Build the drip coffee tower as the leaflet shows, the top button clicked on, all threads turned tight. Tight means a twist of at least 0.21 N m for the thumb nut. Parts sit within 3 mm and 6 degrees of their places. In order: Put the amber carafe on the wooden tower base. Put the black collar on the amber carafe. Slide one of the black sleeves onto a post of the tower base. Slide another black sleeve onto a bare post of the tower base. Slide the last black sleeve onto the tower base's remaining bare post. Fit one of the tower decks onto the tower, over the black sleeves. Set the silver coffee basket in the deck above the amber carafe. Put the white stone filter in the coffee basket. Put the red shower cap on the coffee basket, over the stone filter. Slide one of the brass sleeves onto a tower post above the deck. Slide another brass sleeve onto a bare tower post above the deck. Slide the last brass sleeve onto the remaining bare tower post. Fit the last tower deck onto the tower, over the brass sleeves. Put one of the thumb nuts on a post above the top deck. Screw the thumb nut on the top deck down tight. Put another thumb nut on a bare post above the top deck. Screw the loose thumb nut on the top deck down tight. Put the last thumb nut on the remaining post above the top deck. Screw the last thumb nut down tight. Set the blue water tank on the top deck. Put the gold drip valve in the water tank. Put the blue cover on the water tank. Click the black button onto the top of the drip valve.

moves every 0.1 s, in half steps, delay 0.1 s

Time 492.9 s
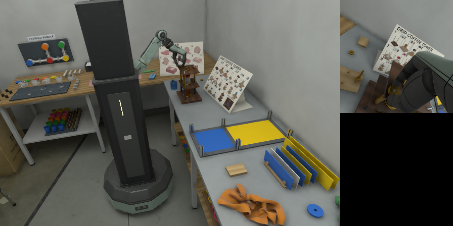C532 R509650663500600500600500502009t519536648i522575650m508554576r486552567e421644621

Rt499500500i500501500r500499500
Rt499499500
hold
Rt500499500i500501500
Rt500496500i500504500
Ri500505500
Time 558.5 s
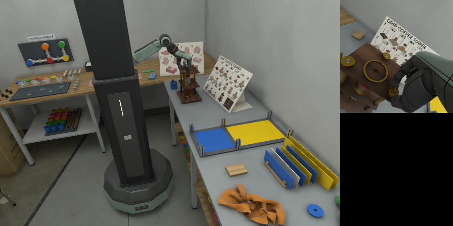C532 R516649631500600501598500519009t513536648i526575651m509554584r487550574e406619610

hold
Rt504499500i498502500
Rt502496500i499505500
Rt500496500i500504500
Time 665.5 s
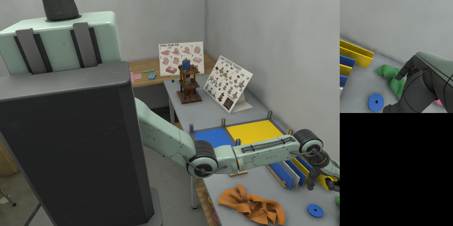C532 R633679395499600500599500489046t519512649i519601650m508552590r487548580e517632390

R500540500e500542500
R500538500e500542500
R500532500e500542500
R500522500e500532500
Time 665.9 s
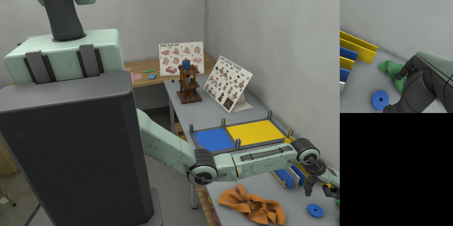C532 R633688395499600500599501489046t519512649i519601650m508552590r487548580e517641390

R500510500e500516500
hold
hold
hold
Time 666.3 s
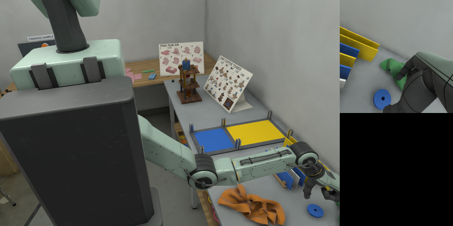C532 R633690395500600500599500489046t519512649i519601650m508552590r487548580e517643390

hold
R503514494
R504526490
R503542492
R500552497500500497500
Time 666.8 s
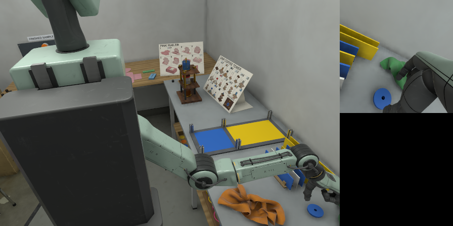C532 R633694394499600500599501489046t519512649i519601650m508552590r487548580e517643390

R499550501
R499536501
R500524500
R499518499
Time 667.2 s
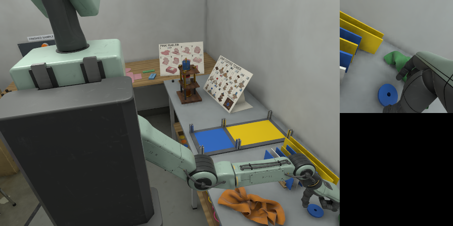C532 R633703394500600500599500489046t519512649i519601650m508552590r487548580e517643390

R500510500
hold
hold
hold
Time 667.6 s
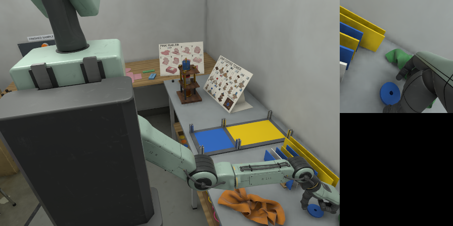C532 R634705394500600500599500489046t519512649i519601650m508552590r487548580e517643390

R499510499
R499520499t500504500
R500520500t500507500i500497500
R500514500
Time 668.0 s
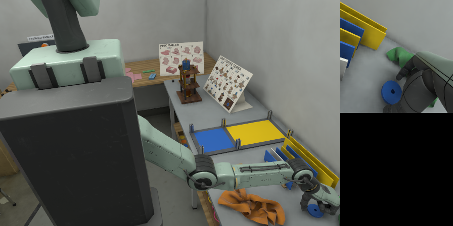C532 R633709393500600500599500489043t519515649i519601650m508552590r487548580e517643390

Rt500505500i500497500
Rt500504500i500496500
R500500500
Rt500503500i500496500
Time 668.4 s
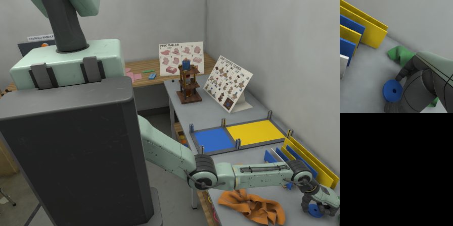C532 R633709393500600500599500489035t519520649i519596650m508552590r487548580e517643390

Rt501503500i500495500
Rt501503500i500494500
Rt500504500i500498500
Rt500504499i501495499m500500499
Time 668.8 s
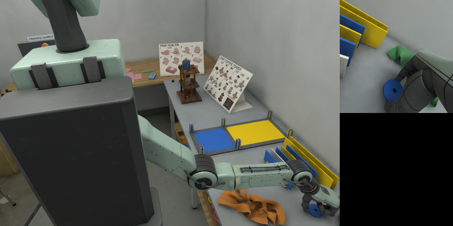C532 R633709393500600500599500489031t520522649i519593651m508552590r487548580e517643390

Rt500508498i501491498m500500497r500500497
Rt501512498i502486498m500499496r500500496
R500496500i501488498m500500496
R499484499t501513498i501488498m500500496r500500496
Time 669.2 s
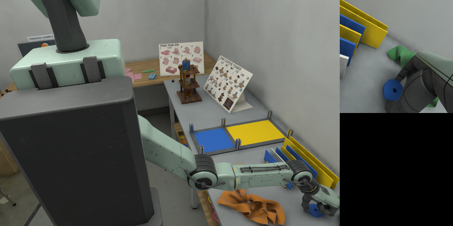C532 R634709393500600500599500489030t520523648i520591650m508552586r487548576e517643390

R494474500m500500496
R479476499m500500496r500500497
R459486499m500500496r500501497
R441494497
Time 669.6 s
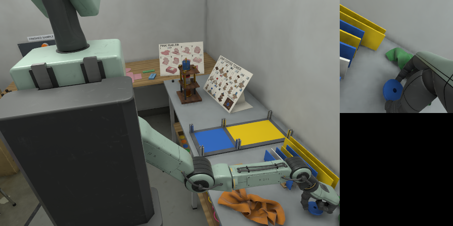C532 R629705393501600500599499489029t520523648i519591650m508552581r487549572e512648389

R431498499m500500496r500501497
R442500499
R460500500500500503500t500513498m500501498r500501498
R480500500
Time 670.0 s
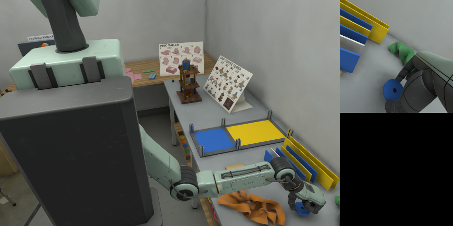C532 R617704393501600500599499488030t520523648i519591650m508552577r487550569e500657389

R494502500m500502499r500502498
hold
hold
hold
R500492500e500492500
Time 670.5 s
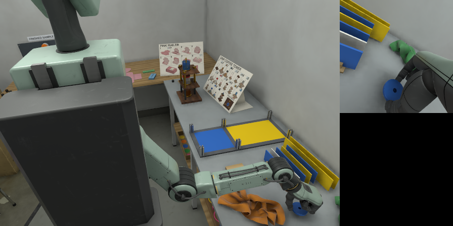C532 R616704393500600500599500488031t519523648i519591650m508554576r487552567e500657389

R500482500e500482500
R500470500e500470500
R500460500e500462500
R500450500e500458500
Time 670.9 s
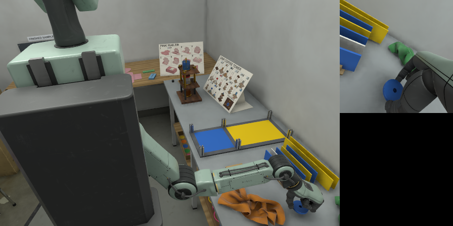C532 R616699393500600500599500488031t519523648i519591650m508554576r487552567e500651389

R500450500e500458500
R500454500e500460500
R500462500e500462500
R500462500e500462500
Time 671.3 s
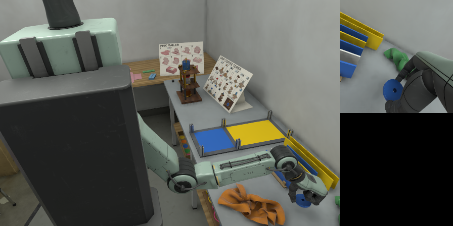C532 R616689393500600500599500488031t519523648i519591650m508554576r487552567e500642389

R499462499e497462500
R499460499e497462500
R499464501e499462501
R499462501e500462500
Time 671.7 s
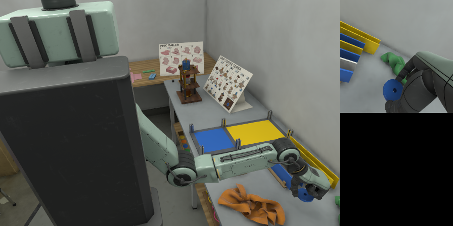C532 R616680393500600500599500488031t519523648i519591650m508554576r487552567e500634389

R500462500e500462500
R500462500e500462500
R500462500e500462500
R500462500e500462500
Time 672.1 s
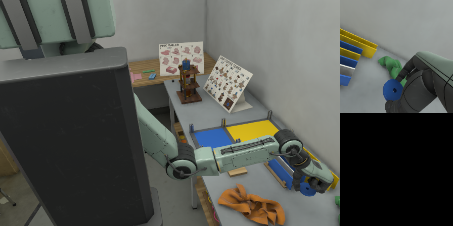C532 R616672393500600500599500488031t519523648i519591650m508554576r487552567e500625389

R500462500e500462500
R500464500e499462499
R500472500e497462500
R499484499e497474500
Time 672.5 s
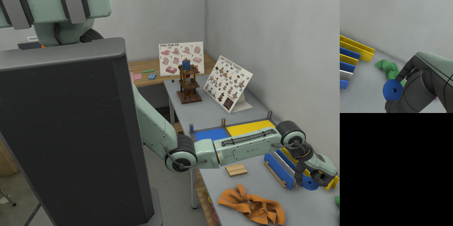C532 R616664393500600500599500488031t519523648i519591650m508554576r487552567e500617389

hold
R500500500
hold
hold
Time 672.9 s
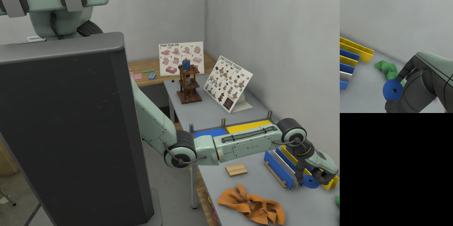C532 R616663393500600500599500488031t519523648i519591650m508554576r487552567e500616389

hold
hold
B503500500
B508500500
B513500500
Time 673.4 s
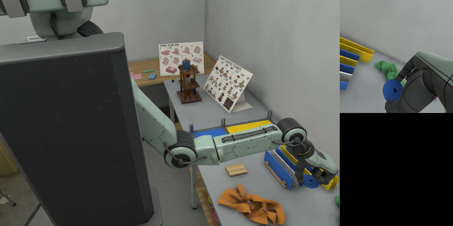C532 R616663393500600500599500488031t519523648i519591650m508554576r487552567e500616391

B518500500
B523500500
B527500500
B530500500
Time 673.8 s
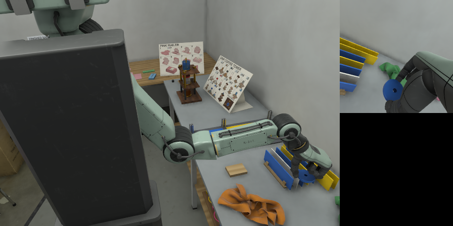C532 R614663402500600500599500488031t519523648i519591650m508554576r487552567e498616400

B534500500
B538500500
B542500500
B546500500
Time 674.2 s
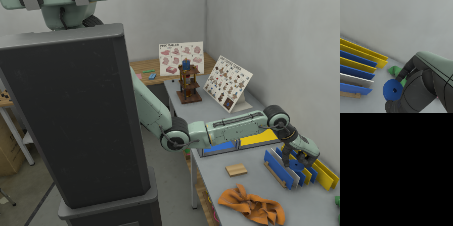C532 R612663417500600500599500488031t519523648i519591650m508554576r487552567e495616416

B550500499
B552500499
B554500500
B557500500
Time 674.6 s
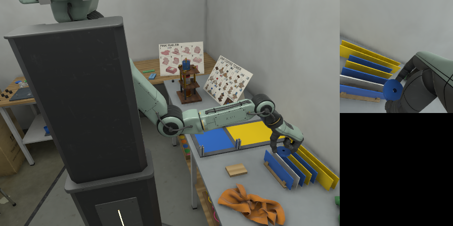C532 R607663439500600500599500488031t519523648i519591650m508554576r487552567e491616438

B560500500
B562500500
B563500500
B564500499
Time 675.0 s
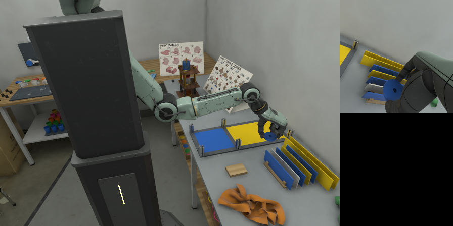C532 R603663465500600500599500488031t519523648i519591650m508554576r487552567e486616465

B565500499
B566500500
B567500500
B567500500
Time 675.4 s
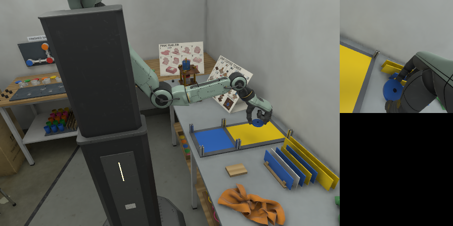C532 R597663493500600500599500488031t519523648i519591650m508554576r487552567e481616493

B566500499
B566500499
B565500500
B564500500
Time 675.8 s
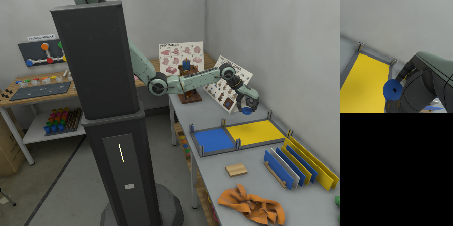C532 R592663522500600500599500488031t519523648i519591650m508554576r487552567e476616522

B562500500
B560500500
B558500500
B555500499
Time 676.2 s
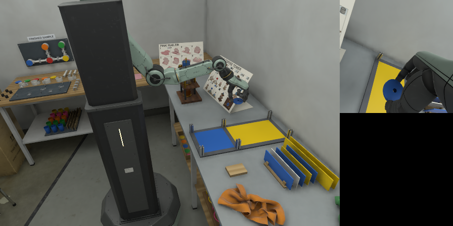C532 R587663549500600500599500488031t519523648i519591650m508554576r487552567e471616548

B553500499
B550500500
B547500500
B544500500
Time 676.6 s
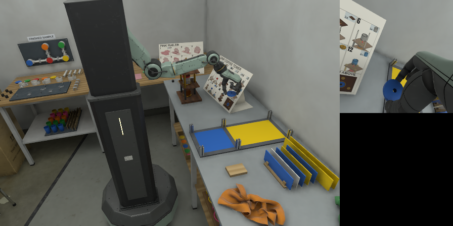C532 R583663571500600500599500488031t519523648i519591650m508554576r487552567e467616570

B540500500
B536500500
B532500500
B528500500
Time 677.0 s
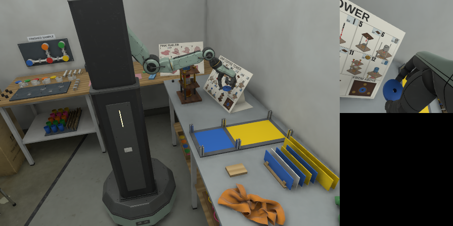C532 R580663588500600500599500488031t519523648i519591650m508554576r487552567e464616586

B523500500
B519500500
B515500500
B510500500
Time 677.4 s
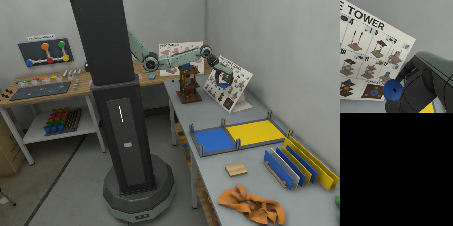C532 R578663597500600500599500488031t519523648i519591650m508554576r487552567e462616595

B505500500
hold
hold
R490490507500496500500
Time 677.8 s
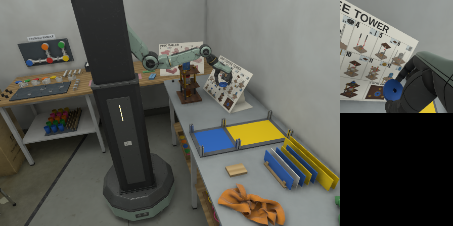C532 R578663599500600500599500488031t519523648i519591650m508554576r487552567e462616596

R477480520500492500500
R462466533500488500500
R448454541500484500500
R442442547500482500500
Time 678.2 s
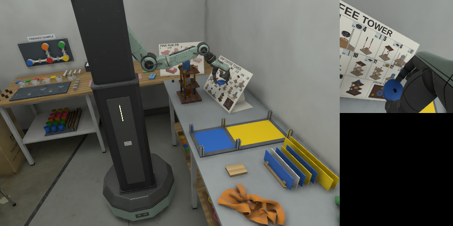C532 R572658604500600500600500495031t519523648i519591650m508554576r487552567e456619597

R438436551501480501500
R436434552500480503500
R435434554500480503500
R435434554501480501500
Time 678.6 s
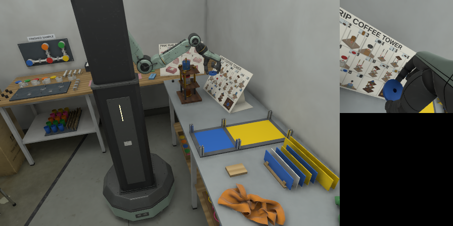C532 R558644615501600499600499509031t519523648i519591650m508554576r487552567e450622600

R435434554501478501500
R435434554500478503500
R435436554500478503500
R434438555500478503500
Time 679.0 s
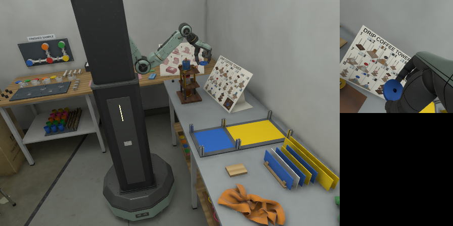C532 R544629627501600500597499525031t519523648i519591650m508554576r487552567e447623603

R432442557500478503500
R432448560501478501500
R431460558501478501500
R436486552500478503500
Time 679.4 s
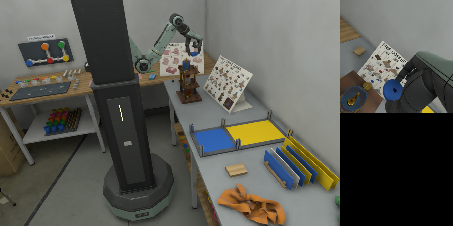C532 R529618639502600500591499540031t519523648i519591650m508554576r487552567e446623607

R446508545500482503500
R463520531501488501500
R480522517501492501500
R492522506
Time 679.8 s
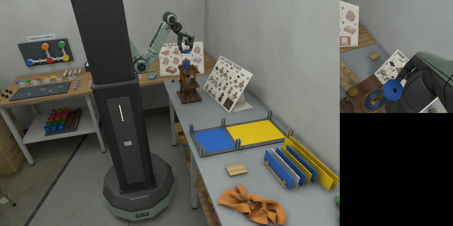C532 R519619648501600500586499551031t519523648i519591650m508554576r487552567e440626608

R499518501
R500510500
hold
hold
